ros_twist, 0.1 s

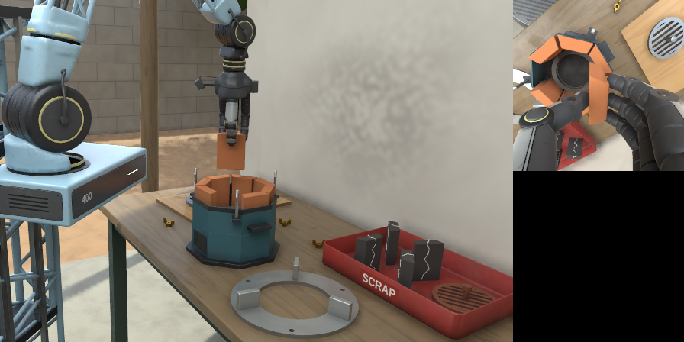R 344 414 309, -1 9 -100, -16 98 9, 20, tips 0 -23 176, 30 20 178, 0 20 178, -30 19 178. Base. Camera 679 -915 576, -19 95 -26, 98 21 5

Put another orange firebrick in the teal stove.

twist: {linear: {x: 0.059, y: -0.269, z: 0.000}, angular: {x: -0.01, y: -0.01, z: -0.27}}
gripper: {position: 0.005}
thumb: {thumb_x: 0.000, thumb_y: 0.000, thumb_z: 0.000}
index: {index_x: 0.000, index_y: 0.000, index_z: 0.000}
middle: {middle_x: 0.000, middle_y: 0.000, middle_z: 0.000}
ring: {ring_x: 0.000, ring_y: 0.000, ring_z: 0.000}
cmd_vel: {linear: {x: 0.000, y: 0.000}, angular: {z: 0.00}}
